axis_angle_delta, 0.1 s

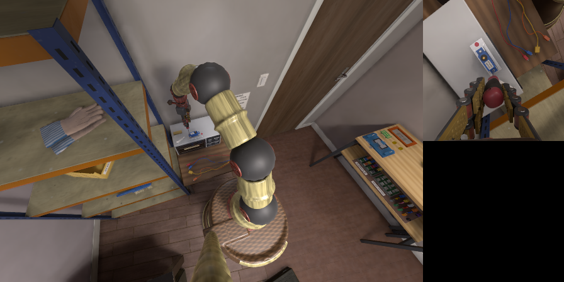R 659 159 203, -2 0 -100, -86 51 2, 29. Base. Camera 42 174 1003, 46 -15 -88, -30 -95 0

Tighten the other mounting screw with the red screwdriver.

position: 0.0 0.0 0.0; rotation: -0.44 -0.88 -0.20 0.4; gripper: 2.0
base: 0.0 0.0 0.0
